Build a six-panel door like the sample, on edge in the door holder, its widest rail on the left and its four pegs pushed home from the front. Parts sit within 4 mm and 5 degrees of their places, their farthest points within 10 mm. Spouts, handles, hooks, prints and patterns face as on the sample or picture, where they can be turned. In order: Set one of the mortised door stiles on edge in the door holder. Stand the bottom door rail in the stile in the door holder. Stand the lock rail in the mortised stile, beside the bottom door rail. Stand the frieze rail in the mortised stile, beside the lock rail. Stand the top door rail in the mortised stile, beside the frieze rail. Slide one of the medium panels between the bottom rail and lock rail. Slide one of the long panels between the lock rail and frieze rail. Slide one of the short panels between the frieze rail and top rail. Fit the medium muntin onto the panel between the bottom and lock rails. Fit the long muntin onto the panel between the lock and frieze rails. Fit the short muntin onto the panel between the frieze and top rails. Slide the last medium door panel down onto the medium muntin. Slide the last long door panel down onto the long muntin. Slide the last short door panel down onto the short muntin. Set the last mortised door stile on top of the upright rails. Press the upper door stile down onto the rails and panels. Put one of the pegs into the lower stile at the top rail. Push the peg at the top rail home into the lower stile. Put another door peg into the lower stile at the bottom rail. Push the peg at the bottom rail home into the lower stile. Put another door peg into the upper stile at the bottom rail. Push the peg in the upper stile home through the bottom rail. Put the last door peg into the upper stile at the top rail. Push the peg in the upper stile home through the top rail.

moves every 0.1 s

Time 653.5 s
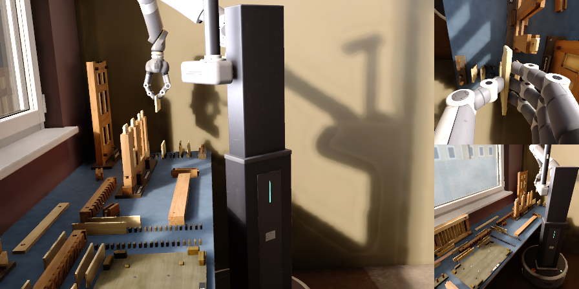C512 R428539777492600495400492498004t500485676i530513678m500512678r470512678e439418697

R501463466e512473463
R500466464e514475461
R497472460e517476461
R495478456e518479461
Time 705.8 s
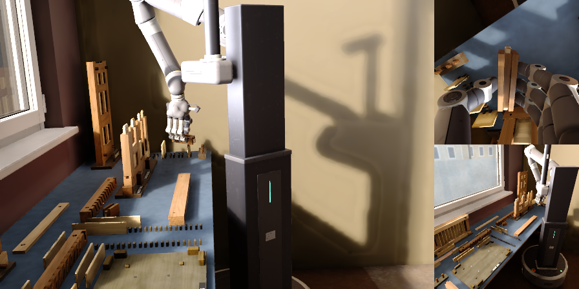C512 R460584739505596527450525417025t500475675i530523678m500523678r470523678e431427688

R500474525508516500500e511480495
R500474522508517500500e512480495
R499475519507517500500e513480496
R498475516505517501500
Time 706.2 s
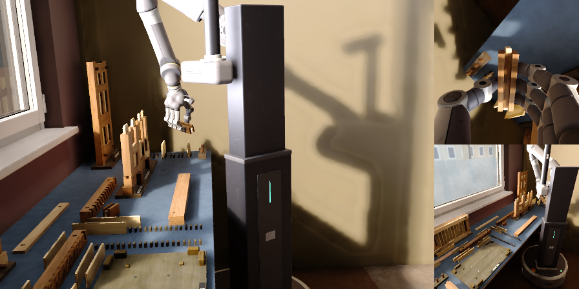C512 R459572749512593535430533436025t500475675i530523678m500523678r470523678e437418687

R496475513504518502500
R493477510503518502500
R490478505502518503500
R488479500501517504500
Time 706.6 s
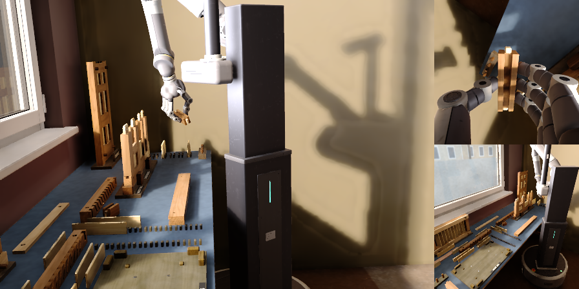C512 R456561754518592535414532460025t500475675i530523678m500523678r470523678e445408688

R486480497499517505500
R482481494498517506500
R476481490496516507500
R470482486494515508500
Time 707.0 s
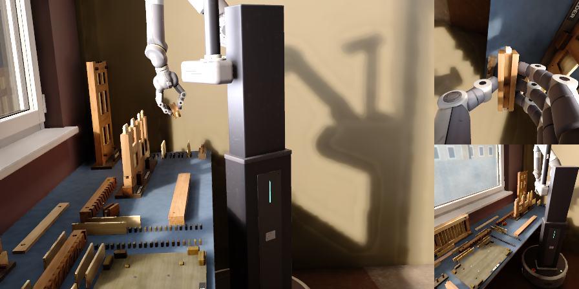C512 R448553750518595527404523483025t500475675i530523678m500523678r470523678e455399690

R465482482493514509500
R461483479493512510500
R458484476492509510500
R457485474492506510500
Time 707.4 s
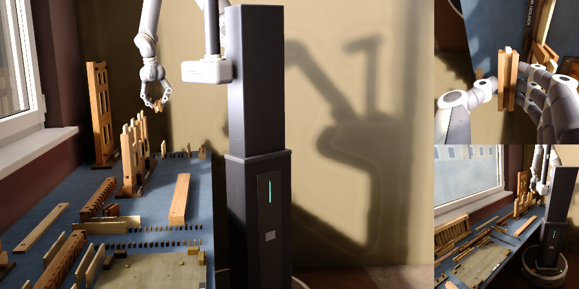C512 R431545740508599513400508500025t500475675i530523678m500523678r470523678e463394692

R459487472492503509500
R462491469493501507500
R468499467494498505500
R475507468495496503500
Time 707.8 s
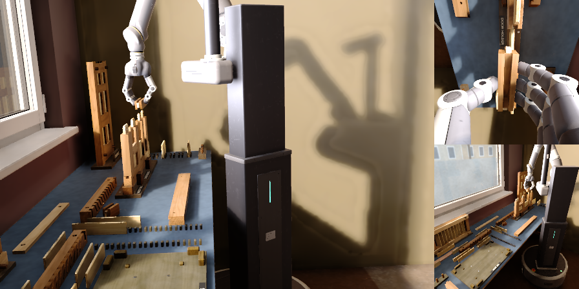C512 R415541725498600503400498502025t500475675i530523678m500523678r470523678e465393692

R486513479497496502500
R495515491
R500510498
hold
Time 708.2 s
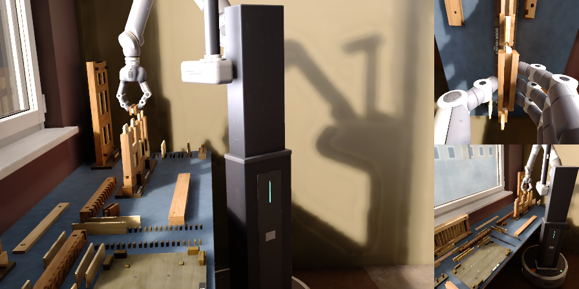C512 R411547720497600500400497498025t500475675i530523678m500523678r470523678e461395693

hold
hold
hold
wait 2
R501500501
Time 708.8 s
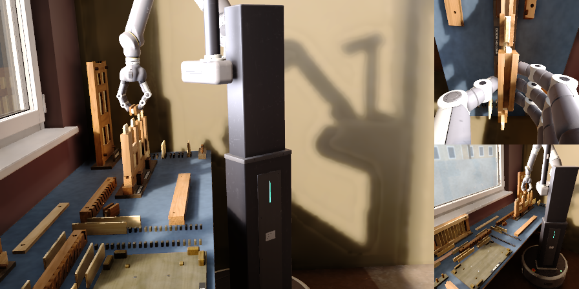C512 R411547720497600500400497498025t500475675i530523678m500523678r470523678e461395693

hold
hold
hold
R501505498501500501500
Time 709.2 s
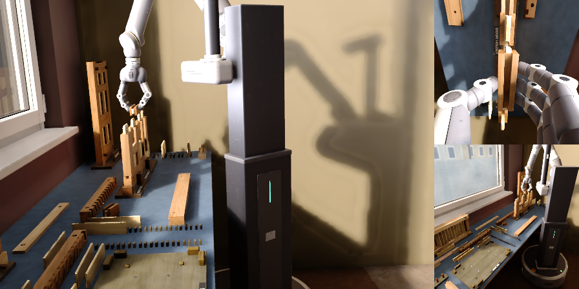C512 R411547720497600500400497498025t500475675i530523678m500523678r470523678e461395693

R502510497501500502500
R501512498501500502500
R500512500
R500511500
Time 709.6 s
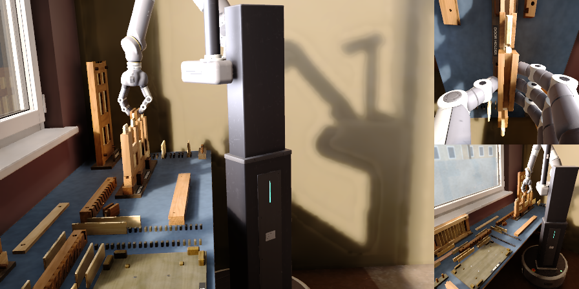C512 R412552719494600502400494498025t500475675i530523678m500523678r470523678e459397694

R500510500
R500508500
R501506500
R500503500
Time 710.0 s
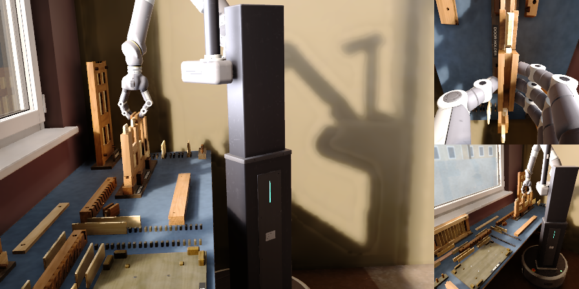C512 R412556719494600502400494498025t500475675i530523678m500523678r470523678e456399696

Ri500491497
hold
hold
R500502500
R500505500
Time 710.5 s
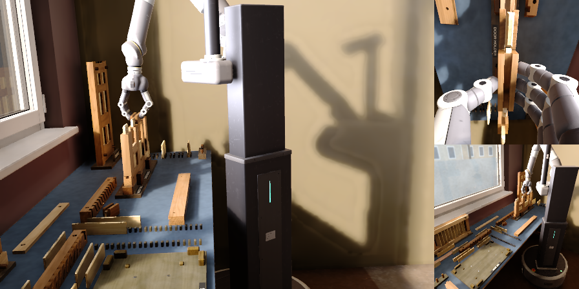C512 R411556719494600502400494498025t500475675i530523678m500523678r470523678e456400696

R500506499
R501506499
R501505500
R500505500
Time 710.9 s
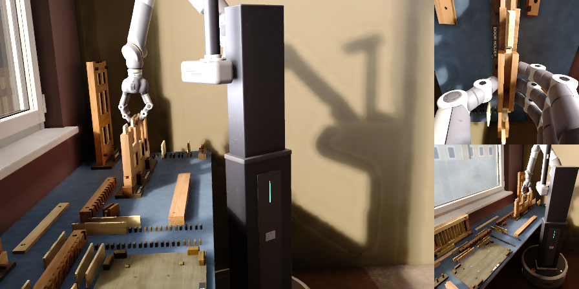C512 R412559719494600502400494498025t500475675i530523678m500523678r470523678e454401697

hold
hold
hold
R501506500
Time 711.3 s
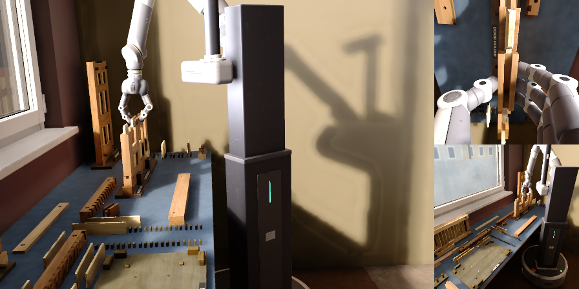C512 R411560719494600502400494498025t500475675i530523678m500523678r470524678e454402697

R500514500
R500520500499500500500
R500523499
R501526499
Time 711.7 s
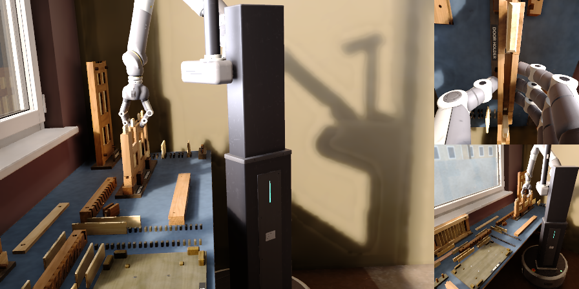C512 R411567719494600501400494498025t500475675i530523678m500523678r470523678e449407701

R500527499
R500525499
R500522499
R501516499
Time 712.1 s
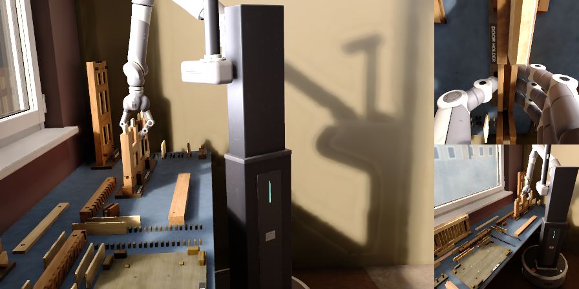C512 R411578719495600501400495498025t500475675i530523678m500523678r470523678e443415705

R501511499
R500508499
R500506499
R500503499
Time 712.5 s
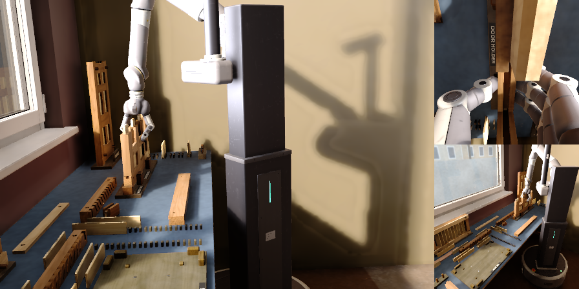C512 R411582719494600501400494498025t500475675i530523678m500523678r470523678e442418706

R500503499
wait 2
Rt500507498i500495499m500495499r500496499
Rt500501500i500499500m500499500r500499500
Rt500498500i500502500m500502500r500502500
Rt500497500i500503500m500503500r500503500
Rt500496500i500504500m500504500r500504500
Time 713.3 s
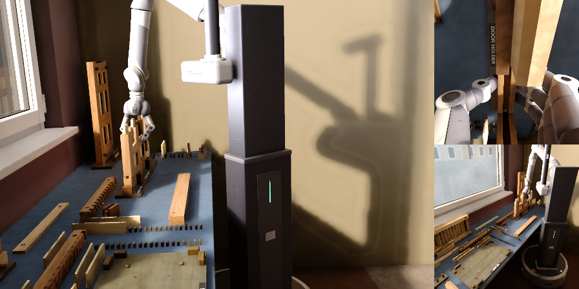C512 R411583719494600501400494498030t500473675i530525678m500525678r470526678e441419706

Rt500495500i500505500m500505500r500505500
hold
Ri500503500m500503500
Rt500498500
hold
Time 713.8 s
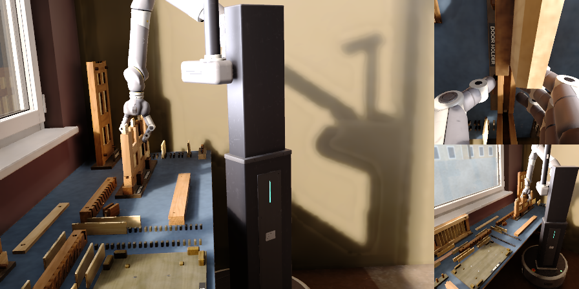C512 R411583719494600501400494498039t500468676i530530678m500530678r470530678e441419706

R500496500
R500489500
R501479500
R501468500
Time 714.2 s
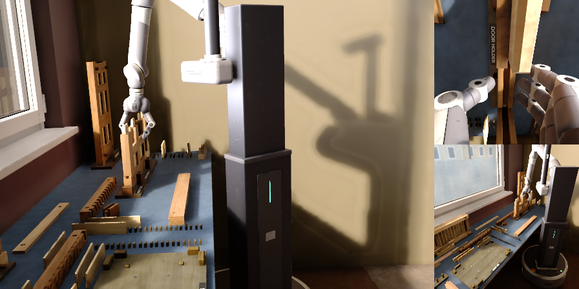C512 R411577719494600501400494498040t500467676i530530678m500530678r470530678e444415705

R500460500
R500455501e524469479
R500455500
R500459499
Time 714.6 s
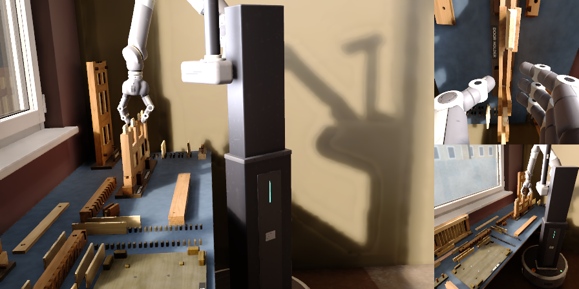C512 R412558719494600501400494498040t500467676i530530678m500530678r470530678e455401697

R500467500
R500478501
R500488500
hold
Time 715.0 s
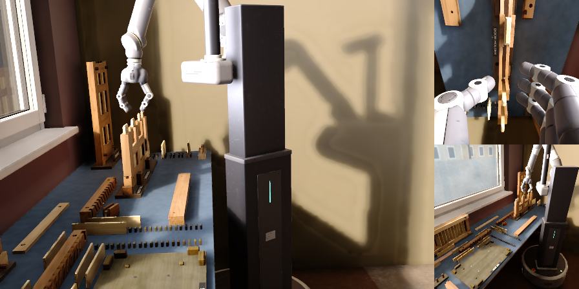C512 R411547719494600501400494498040t500467676i530530678m500530678r470530678e462395693

hold
R500500501
hold
R498499498500499500500t500496500i500505500m500504500r500504500
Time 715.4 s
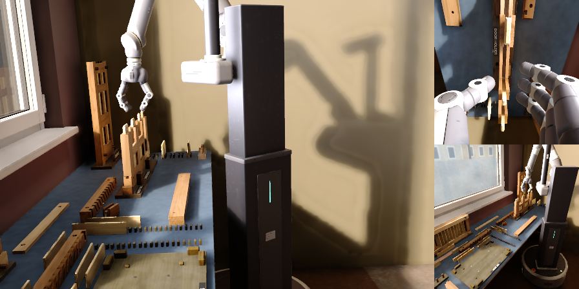C512 R411547719494600501400494498040t500467676i530530678m500530678r470530678e462395693

R493498494500496500500
R487496488500492500500i500504500
R481494482501488499500r500502500
R477494477501485499500
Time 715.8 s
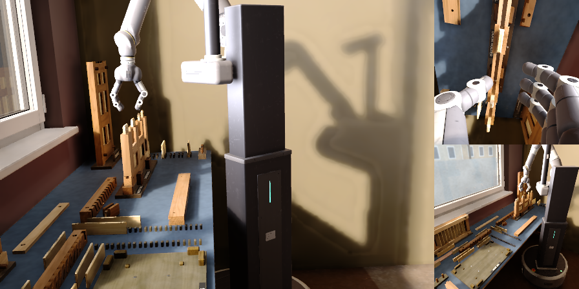C512 R405545712495600501402495483047t500464676i530535678m500534678r470534678e461395690

R475494474501484500500
R475494474501483500500
R476495474500483499500
R478496474500483499500
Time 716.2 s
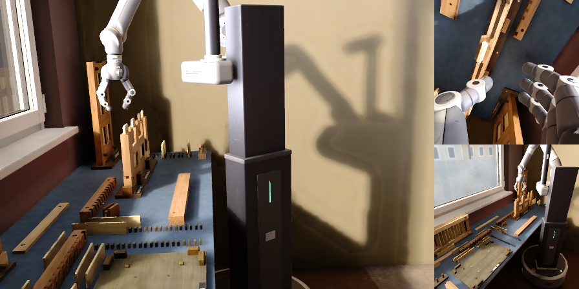C512 R394543700496600500409496458047t500464676i530535678m500534678r470534678e458397686

R480498474501482500500
R482499474501482500500
R483500473500483500500
R485502474500483499500
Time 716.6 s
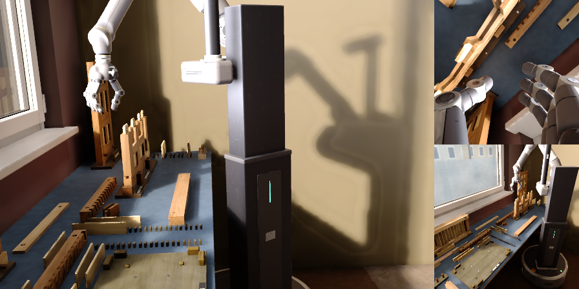C512 R387543688496600500424498435047t500464676i530535678m500534678r470535678e455399683

R487503474500482499500
R488504473500482500500
R490505473500483500500e491506490
R492507474500483500500
